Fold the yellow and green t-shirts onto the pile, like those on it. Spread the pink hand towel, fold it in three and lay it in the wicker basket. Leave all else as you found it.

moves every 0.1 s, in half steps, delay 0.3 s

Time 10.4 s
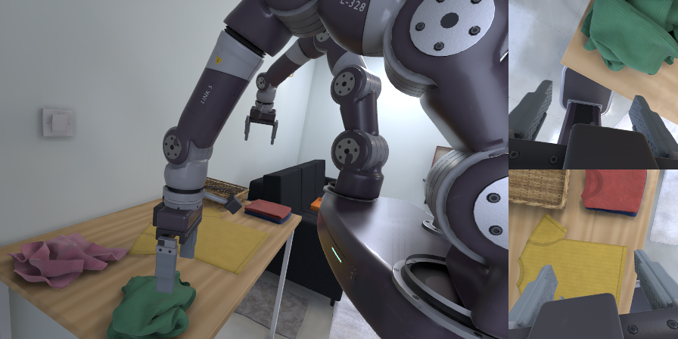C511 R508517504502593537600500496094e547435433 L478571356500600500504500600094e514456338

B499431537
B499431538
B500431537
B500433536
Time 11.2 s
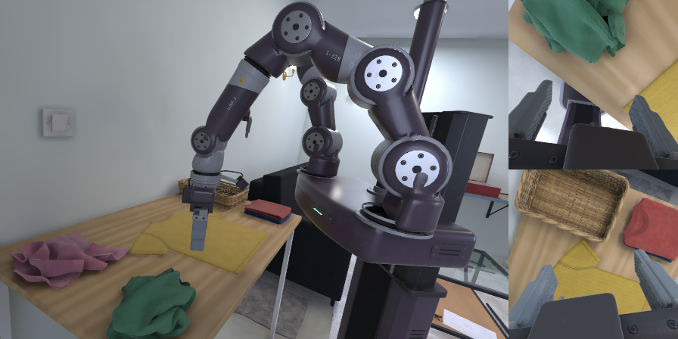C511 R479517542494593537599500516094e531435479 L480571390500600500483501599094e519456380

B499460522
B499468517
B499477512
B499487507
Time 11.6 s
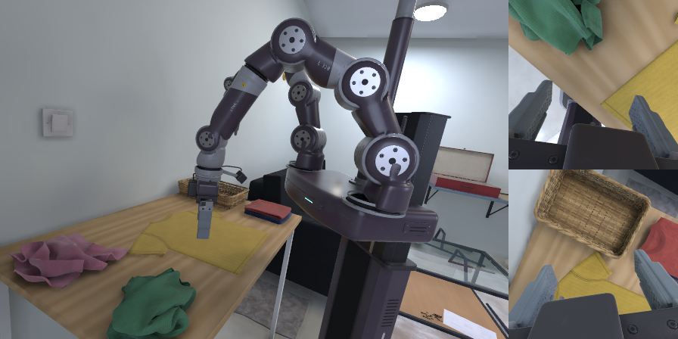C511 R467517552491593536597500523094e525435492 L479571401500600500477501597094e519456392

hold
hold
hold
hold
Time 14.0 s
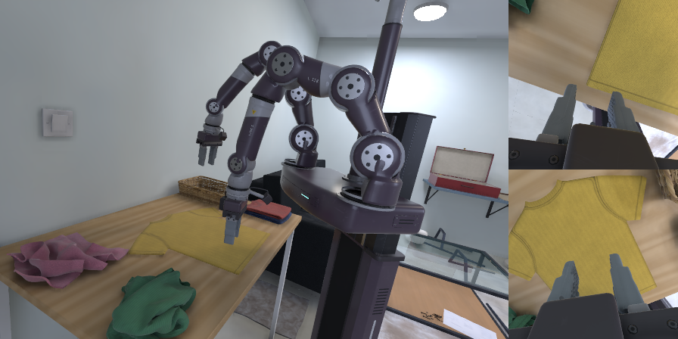C511 R460551493495600508559496580040e508441484 L500588422500600500523500597040e519464414

R502530440490482495500 L521514514500514500500
L510504505
R502498494 L504498500
hold
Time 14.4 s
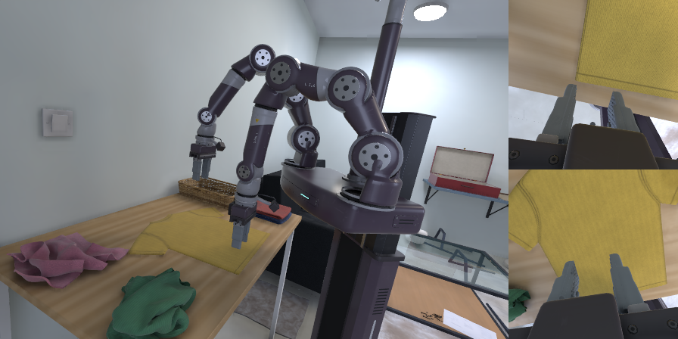C511 R460560477500600501545499590040e502446479 L505593426500600500534500594040e520467418

hold
hold
L502498498
hold
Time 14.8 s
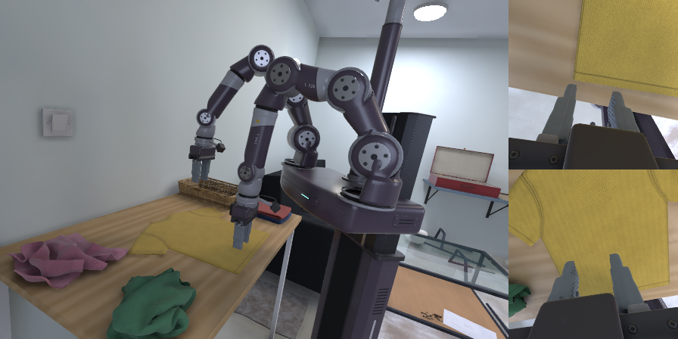C511 R460560475500600500544500590040e501447478 L506593426500600500535500594040e520467419

hold
R484524469500498500500 L502506498
R466550439500496500500 L502516498
R455562425502494500500 L502522498
R455560425500494502500 L502522498
R457560425 L502520498
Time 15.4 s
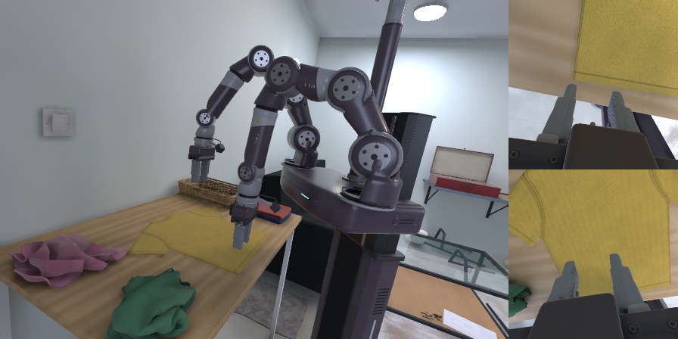C511 R457564472500600500543500590040e496451474 L506594426500600500535500594040e520469419

R459560425498496502500 L504520498
R457560425500494502500 L502520500
R455560425500494502500 L502520500
R455560425498496502500 L502520498
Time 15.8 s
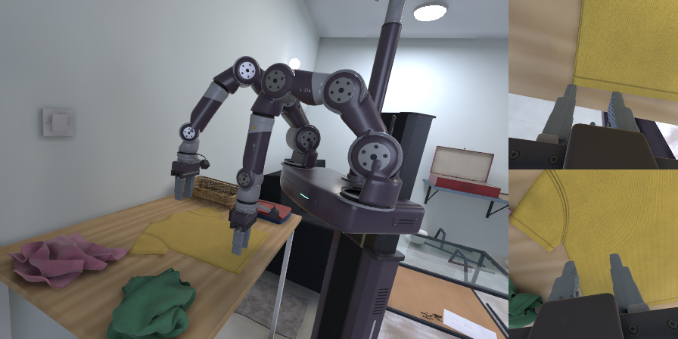C511 R448577457500600500540500592040e487465464 L506599426501600500535500593040e518473420

R457560429498496502500 L502520500
R460560445 L502522500
R463560461 L502520500
R462558471 L502520498
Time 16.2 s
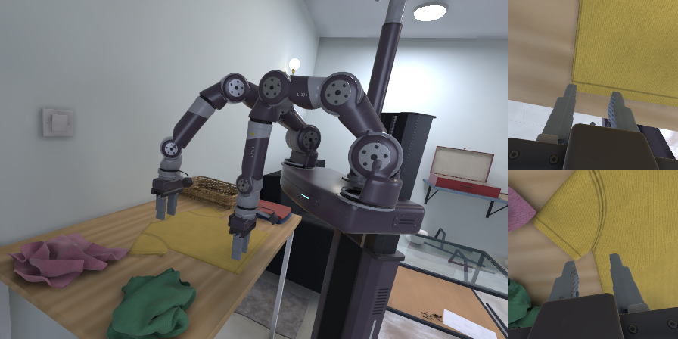C511 R438590441500600500536500593040e481481455 L506603426501600500535500594040e516477421

R466558473 L502520500
R479558482 L502520500
R493554491 L500518500
R500532498 L502512498
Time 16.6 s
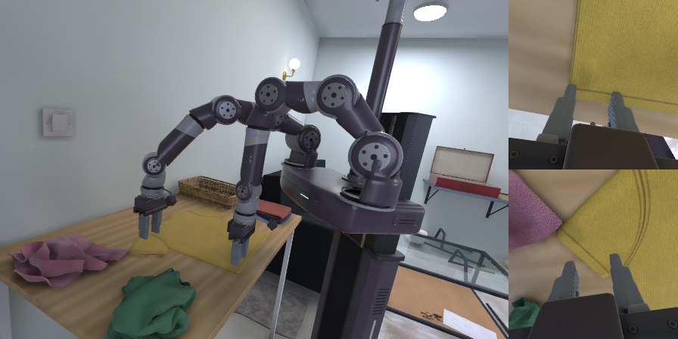C511 R430602434500600500536500593040e477499451 L506608426501600500535500594040e515482422

hold
R502498500
hold
hold
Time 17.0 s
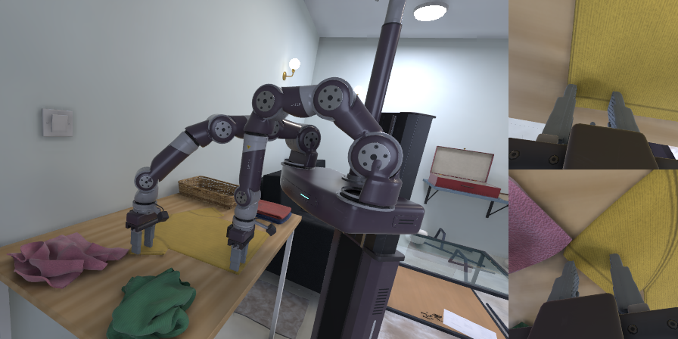C511 R428611432500600500536500593040e477507451 L506611426501600500535500594040e514484422

hold
hold
R500498502
hold
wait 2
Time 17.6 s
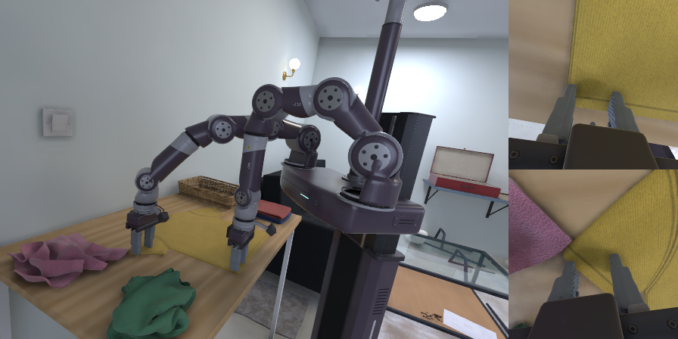C511 R428611432500600500536500593040e477507451 L506611426501600500535500594040e514484422

R504504498 L502504500
R504508498 L502510500
R502506500
hold
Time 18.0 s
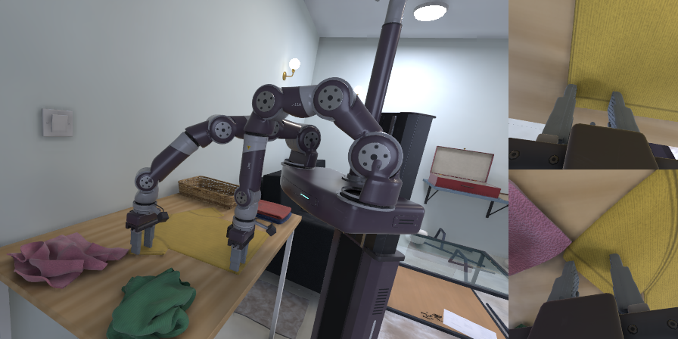C511 R428612432500600500536500593040e477508451 L506612426500600500535500594040e514485422

hold
hold
hold
hold
R502504500 L502502498
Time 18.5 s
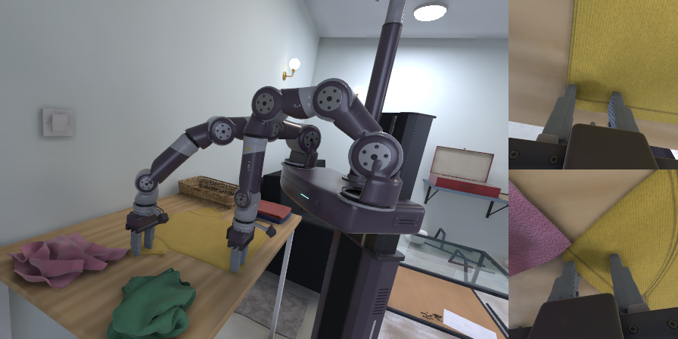C511 R428612432500600500536500593040e477509451 L506613426500600500535500594040e514486423

R502506500 L502506498
R502506500
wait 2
R502506500500500500495 L502504500500500500495
hold
R502506500500500500495 L502504498500500500495
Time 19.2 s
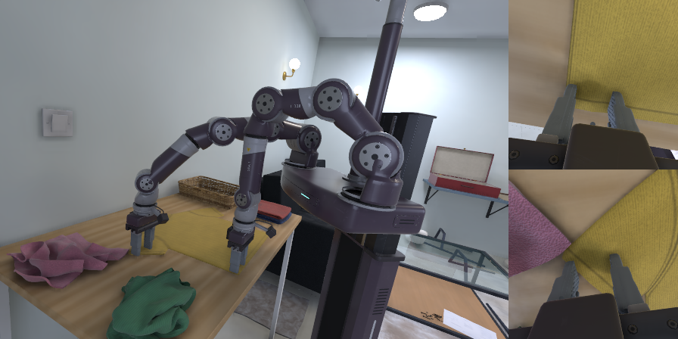C511 R428613432500600500536500593040e477509451 L506613426500600500535500594040e513486423

L502504498500500500495
R502506500500500500495
L502504500500500500495
R504506500500500500495
